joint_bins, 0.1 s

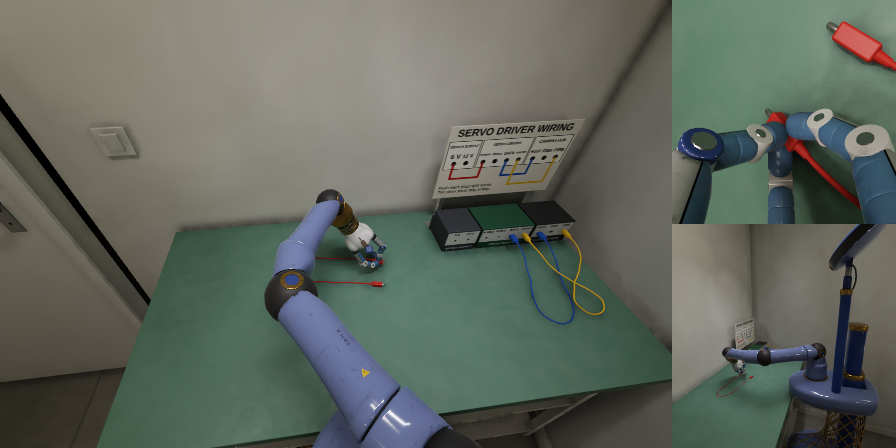R joints -39 89 -82 64 -129 -78 84, 619 -60 34, -13 -55 -83, 19 80 -56, 4, tips 0 -6 143, 12 3 145, -12 4 145. Torso joints 520. Base. Camera 23 141 750, 73 -9 -68, -12 -99 0

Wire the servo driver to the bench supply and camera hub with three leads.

128 128 128 128 128 128 128 1 128 130 127 126 126 126 131 127 126 128 128 128 128
